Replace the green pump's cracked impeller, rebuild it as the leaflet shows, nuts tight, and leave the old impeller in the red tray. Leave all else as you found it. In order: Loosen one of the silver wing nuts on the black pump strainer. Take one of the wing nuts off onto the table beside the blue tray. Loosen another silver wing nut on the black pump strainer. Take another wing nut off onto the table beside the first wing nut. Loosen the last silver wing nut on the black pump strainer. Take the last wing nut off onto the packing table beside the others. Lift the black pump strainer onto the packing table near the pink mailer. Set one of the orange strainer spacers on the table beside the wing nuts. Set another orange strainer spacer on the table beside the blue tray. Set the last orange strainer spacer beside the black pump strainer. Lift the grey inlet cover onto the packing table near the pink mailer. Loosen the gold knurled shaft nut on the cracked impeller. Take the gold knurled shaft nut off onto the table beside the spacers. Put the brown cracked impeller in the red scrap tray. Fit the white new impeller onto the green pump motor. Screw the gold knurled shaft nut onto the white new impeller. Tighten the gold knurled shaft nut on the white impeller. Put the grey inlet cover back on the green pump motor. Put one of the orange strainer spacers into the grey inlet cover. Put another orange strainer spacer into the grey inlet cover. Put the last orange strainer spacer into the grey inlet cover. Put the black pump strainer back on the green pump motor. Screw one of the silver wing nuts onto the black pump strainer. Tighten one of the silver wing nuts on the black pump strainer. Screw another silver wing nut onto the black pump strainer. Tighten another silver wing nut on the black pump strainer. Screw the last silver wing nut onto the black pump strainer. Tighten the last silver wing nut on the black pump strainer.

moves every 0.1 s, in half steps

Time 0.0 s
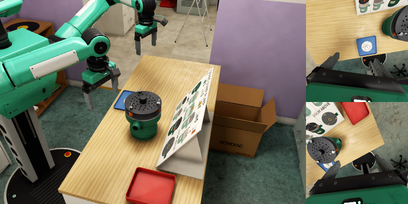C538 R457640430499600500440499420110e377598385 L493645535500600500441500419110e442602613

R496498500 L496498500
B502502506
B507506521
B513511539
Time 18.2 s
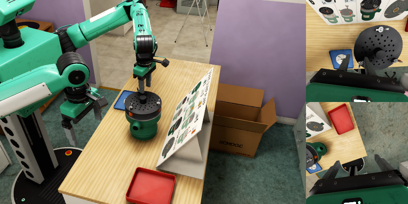C538 R450640391500600500455500411110e367606356 L494667486500600500451500413044e478609577

L512498540
L496498546
L478498538
L466498526e490496522
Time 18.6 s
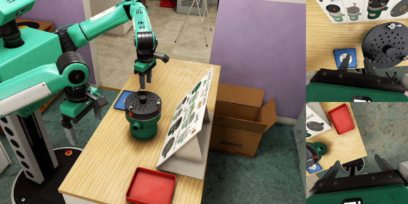C538 R450640391500600500455500411110e367606356 L493667494500600499451500413044e476610584

L458498512
L456498498
L464498478
L476498464
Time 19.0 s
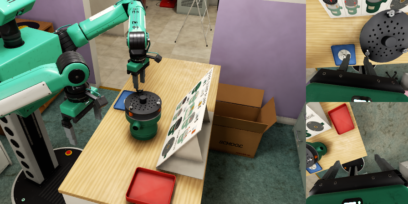C538 R450640392500600500455500410110e367606356 L485667492501600500451500413044e475609585

L498498460
L520498466
L534498474e510500468
L540498482e508500476
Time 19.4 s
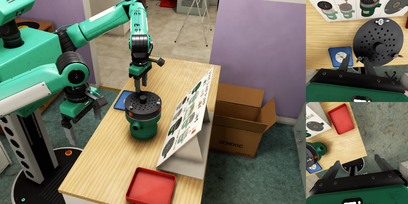C538 R450640391500600500455500411110e367606357 L490667486500600500451500413044e477608578

L538498502e504504494
L530498524e500510514
L514498540e494508530
L498498546
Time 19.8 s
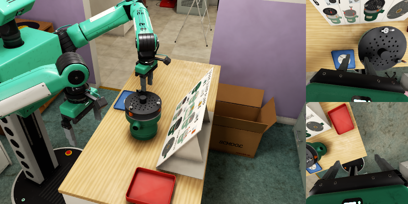C538 R450640391500600500455500411110e367606356 L495667490500600500451500413044e477609580

L480498538
L468498526
L458498514
L454496500
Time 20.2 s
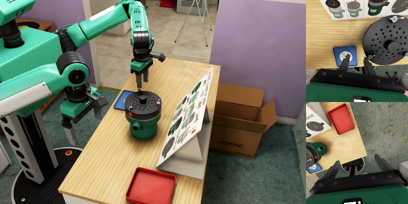C538 R450640391500600500455500411110e367606356 L489667495501600500451500413044e475610586

L462496480
L476498464
L498500460
L518498464e510494460
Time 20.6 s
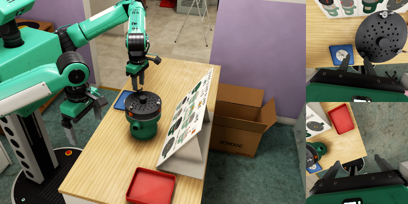C538 R450640391500600500455500410110e367606357 L486667488500600500451500413044e476608581

L532498474e508496468
L538498482
L538498502
L532498522
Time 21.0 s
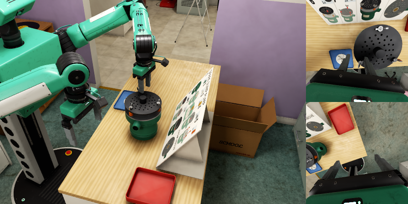C538 R450640391500600500455500411110e367606356 L493667486500600500451500413044e477608577

L516498540
L500498546
L482498540
L468498526
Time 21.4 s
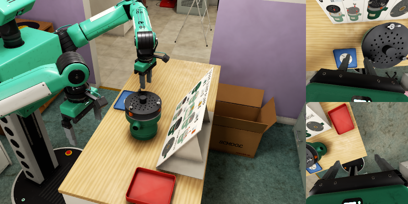C538 R450640391500600500455500411110e367606356 L493667494500600499451500413044e476610584

L458498514e494496512
L456496504e494490504
L470484500
L486474498
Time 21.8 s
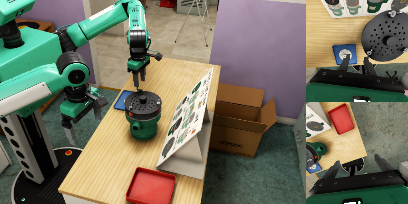C538 R450640391500600500455500411110e367607356 L486665495501600500451500413044e474608587

L496478498
L498490494500508502500
L502498462500550500500
L504500432500586500500e526504430
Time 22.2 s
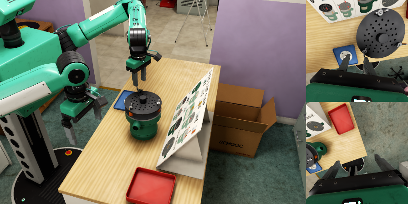C538 R450640392500600500455500411110e367607356 L487663490500600499433500426044e475608584

L500500442500570500500
L498498474
hold
hold
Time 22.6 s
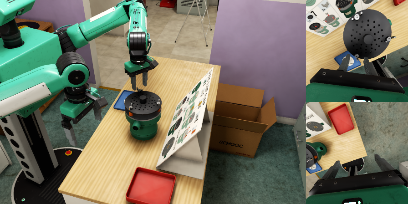C538 R450640391500600500455500410110e367606356 L487663484500600500418500442044e477608577

hold
L498500500500500500500
hold
L498500500
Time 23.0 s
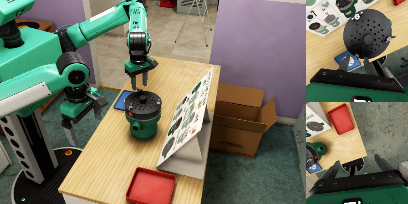C538 R450640391500600500455500411110e367606356 L487664484500600500418500442044e478608577

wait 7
L498498502
hold
hold
L498502502500544500500
L498508504500588500500e510524496
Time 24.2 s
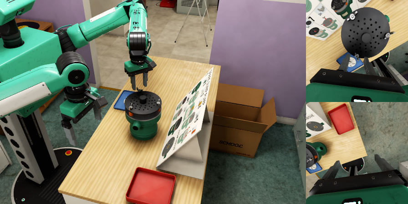C538 R450640391500600500455500411110e367606356 L487664484500600500408500460044e478609577

L498512504502608500500e510526498
L498510502500608500500e510524496
L498508500500610500500e510524496
L498508500500610500500e510524496
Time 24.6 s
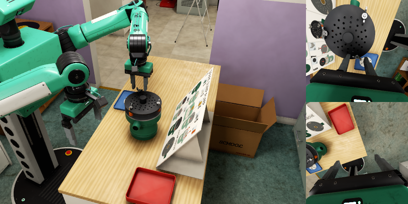C538 R450640391500600500455500410110e367606356 L487666484500600500407500537044e480614577

L498508502500610500500e508524496
L498508502500610500500e508524496
L498508500500610500500e508524496
L498506500500610500500e508522494
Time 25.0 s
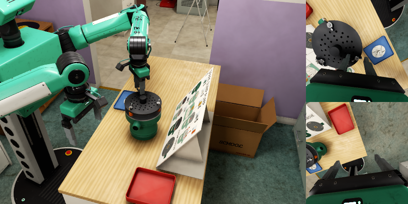C538 R450640391500600500455500411110e367606356 L487668484500600500460500592044e481619577

L498504502500610500500
L498504502500612500500e506520496
L498504500500610500500
L498502500500602500460
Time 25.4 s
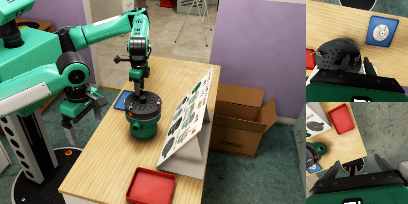C538 R450640391500600500455500411110e367606356 L487669484500600500538500592042e482623577

L498500500500566500460e504510494
L498500502500526500469
hold
hold
hold
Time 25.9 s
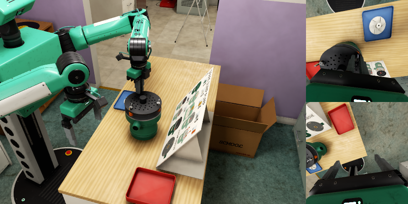C538 R450640391500600500455500411110e367606356 L487670484500600500556500583014e483624577

L498498502500454500500
L498498502500408498500e498488496
L498498502500386498500
L498496502500388500500e496482496
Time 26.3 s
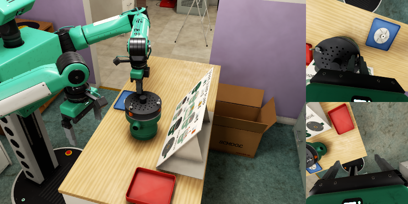C538 R450640391500600500455500411110e367606356 L487670484500600500507500600014e482622577

L498496502500388500500
L498496502500386498500e496482496
L498496502500386498500
L498496502500386500500e496482494
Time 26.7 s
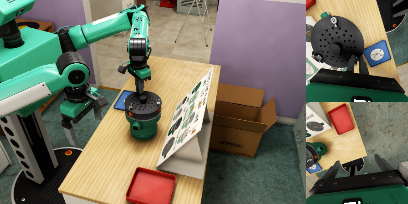C538 R450640391500600500455500411110e367606356 L487670484500600500432500573014e481619577

L498494502500386500500
L498494502500386498500e494478496
L498494502500386498500
L498494502500386498500e494478496
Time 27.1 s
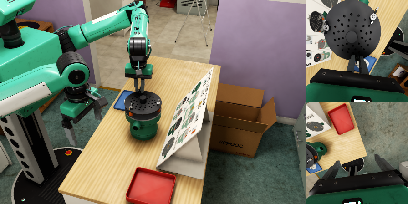C538 R450640391500600500455500411110e367606356 L487669484500600500400500501014e480614577

L498496502500386500500
L498496502498392500500e494482496
L498498502498432500500
L498498502500474500500
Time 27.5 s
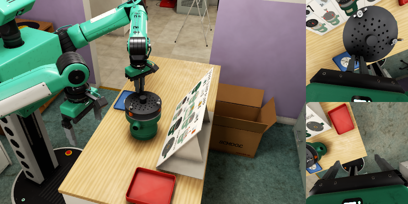C538 R450640391500600500455500411110e367606356 L487669484500600500423500436014e478611577

hold
L498498502500500500500
L498496502
L498482502
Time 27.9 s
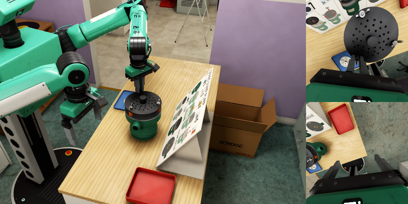C538 R450640391500600500455500411110e367606356 L487669484500600500424500435014e478611577

L498466502
L502454508
L508456518500502500500
L520468536500506500500e492498524
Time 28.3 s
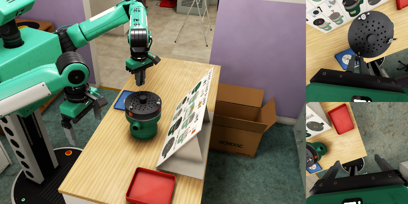C538 R450640391500600500455500410110e367606356 L488660487500600500423500436014e477609578

L532486554500512500500e490506540
L546506572500518500500e490522554
L552522582500524500500e490534560
L548548580502530500500e492544558
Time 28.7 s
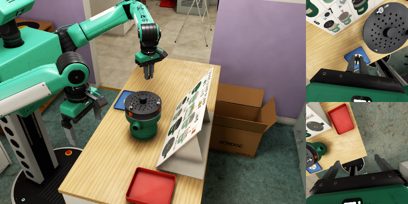C538 R450640391500600500455500411110e367606356 L498663501500600499415499447014e475612590

L540570570502536500500e494548548
L532594554502540498500e498552538
L524610540500540498500e502554526
L518618532500538500500e504556520
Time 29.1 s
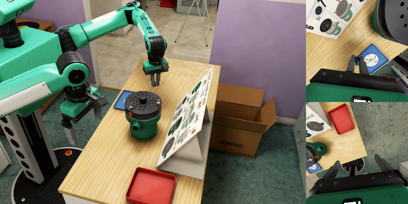C538 R450640391500600500455500411110e367606356 L505683512500600500404500473014e474623599

L514618528500536500500e504552514
L512614524500530500500e504546510
L508602518500524500500e506540502
L504580512500514500500e506530498
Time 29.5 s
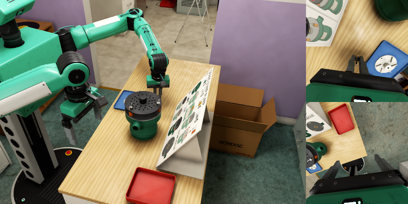C538 R450640391500600500455500411110e367606356 L508707516499600500400499493014e475633601

L502558506e506520494
L500536502
L498522500
L498508500
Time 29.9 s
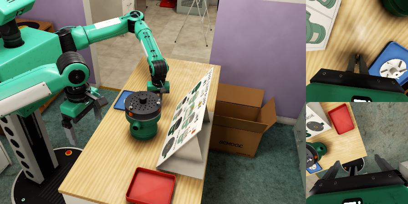C538 R450640391500600500455500411110e367606356 L508714517500600500400500494014e475636600

hold
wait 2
L498500500
L498504500
L498508500
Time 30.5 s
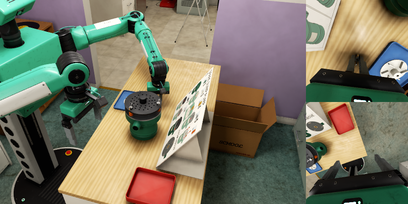C538 R450640391500600500455500411110e367606356 L508715517500600500400500494014e476636600

L498510500
L498498500
hold
hold
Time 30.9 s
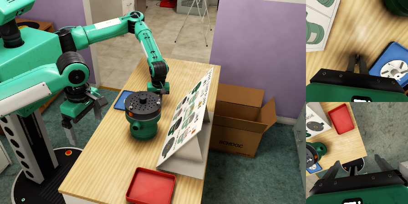C538 R450640391500600500455500411110e367606356 L508715517500600500400500494014e476637600

hold
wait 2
L498498500500500500526
hold
hold
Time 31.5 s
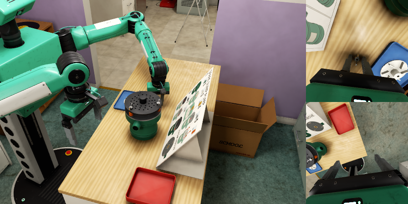C538 R450640391500600500455500411110e367606356 L508715517500600500400500494040e476637600

hold
hold
hold
L498476500
L498450498
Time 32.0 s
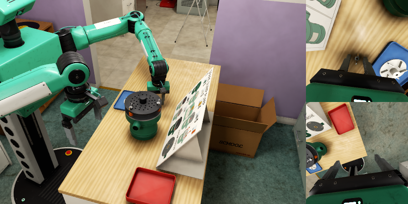C538 R450640391500600500455500411110e367606356 L508712517500600500400500494040e475636600

L496418494500502498500
L492398490500504498500e496464498
L488380480500506500500e498454490
L484372470500510500500e502450478
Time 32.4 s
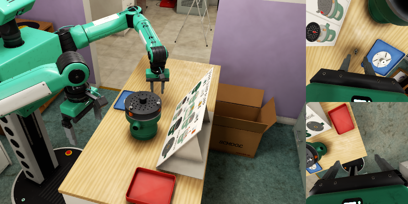C538 R450640391500600500455500411110e367606356 L507691514500600500400500497040e474629601

L482372464500514500500e504448470
L478376458500516500500
L472392444500514502500
L464412426500514502500
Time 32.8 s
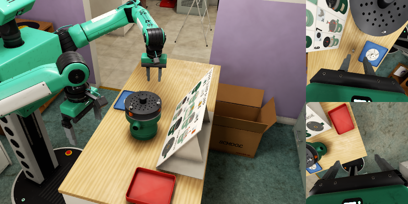C538 R450640392500600500455500411110e367606356 L502667504500600499400500508040e475619594

L453440404500516500500e522458414
L447464390500516500500e521462402
L441478380500516500500e521470392
L441486380500516500500e517478388
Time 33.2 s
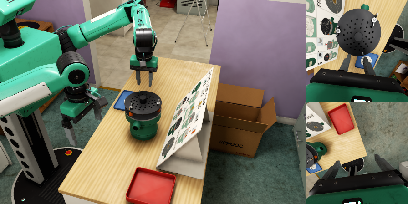C538 R450640391500600500455500411110e367606356 L491659481500600500402500519040e479611575

L443490386500514500500e511480388
L447490392500512500500e505484392
L456494412498508500500e502490412
L466500434498506500500
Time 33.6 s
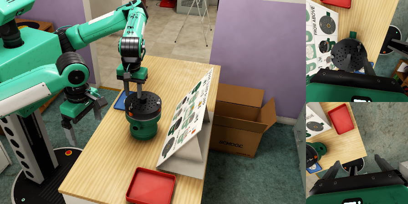C538 R450640391500600500455500410110e367606356 L481658460500600500404500527040e480607554

L482512464
L490520484
L496516498
L498504502
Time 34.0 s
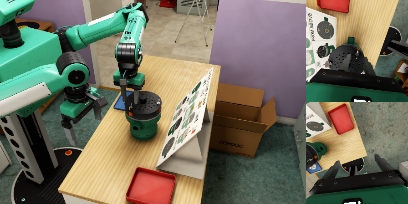C538 R450640391500600500455500410110e367606356 L479661456500600500404500528040e480608549

hold
hold
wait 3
L498512502500520498500
L498528502500538498500
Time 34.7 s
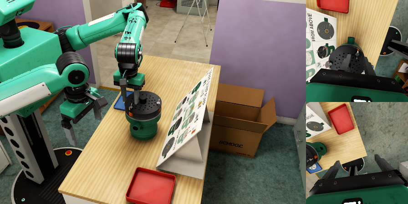C538 R450640391500600500455500411110e367606356 L479662456500600500405500532040e480609549

L498538502500538500500
L498536502500528500500
L498528502500514500500e504514496
L498518502500504500460
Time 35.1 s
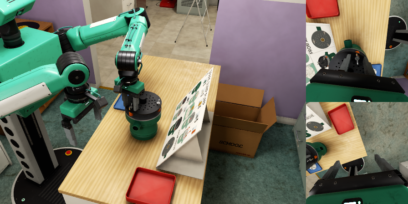C538 R450640391500600500455500411110e367606356 L479670456500600500414500551040e482613549

L498508502
hold
hold
hold
hold
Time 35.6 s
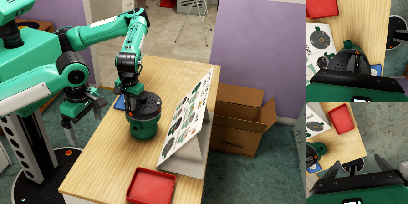C538 R450640391500600500455500411110e367606356 L479671456500600500414500551014e482614548

L500500502498452500500
L500500502498404500500e494482498
L500500502498380498500
L500500502500378498500e490474494
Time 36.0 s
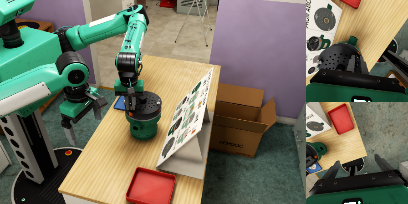C538 R450640391500600500455500411110e367606356 L479671456500600500401500489014e481610549

L500500502500378498500
L500500502500386498500e490474494
L500500502500426500500
L500500502500470498500
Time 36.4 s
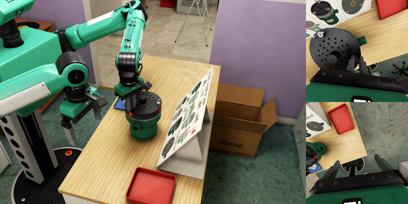C538 R450640391500600500455500411110e367606356 L479671456500600500428500431014e479606548

hold
hold
L498498502500500500500
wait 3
L498498502500500500531
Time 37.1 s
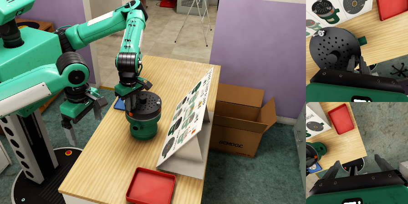C538 R450640391500600500455500411110e367606356 L479671456500600500429500430014e479605548

hold
hold
hold
hold
hold
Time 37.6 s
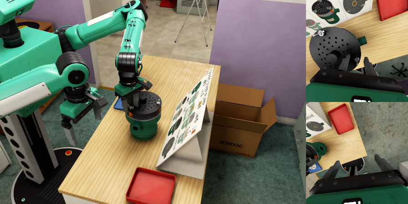C538 R450640391500600500455500411110e367606356 L479671456500600500429500430045e479605548

L500488502500502500500
L496478502
L478480506
L458492508
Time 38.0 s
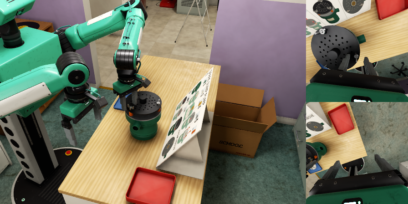C538 R450640391500600500455500411110e367606356 L476668456500600500428500431045e479604549

L452498498
L456498484
L474498468e494494464
L492498460
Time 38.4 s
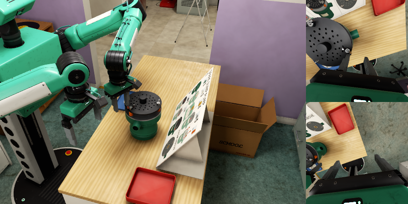C538 R450640391500600500455500411110e367606356 L470668452500600500428500430045e478602545

L508498462
L522498470
L534498482
L542498494
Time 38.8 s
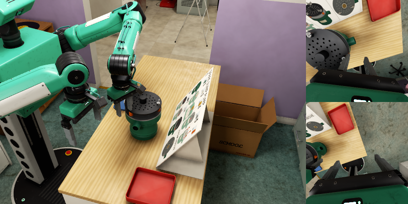C538 R450640391500600500455500411110e367606356 L474668446499600500428500430045e477604539

L538498516498500498500
L528498534e506502528
L508500542e504498536
L486498542e502496532
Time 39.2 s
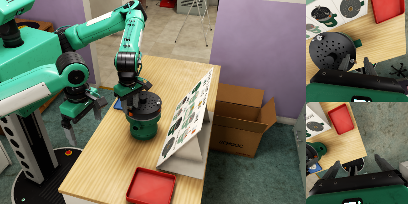C538 R450640391500600500455500411110e367606356 L479668452500600499428500430045e478604544

L470498538e500496528
L464498530e498494520
L460498510
L460498488
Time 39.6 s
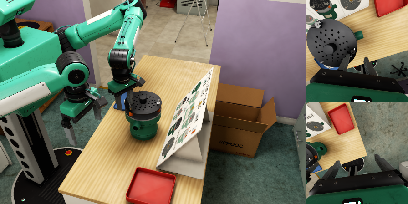C538 R450640391500600500455500411110e367606356 L472668456501600499428500430045e478603549

L472498468
L488498460
L506498462
L522498470
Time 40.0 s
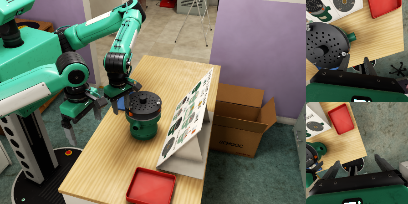C538 R450640391500600500455500410110e367606356 L471667449500600500428500430045e477603541

L534498480
L540498492e502508490
L538498514e504506508
L528498532e506504526
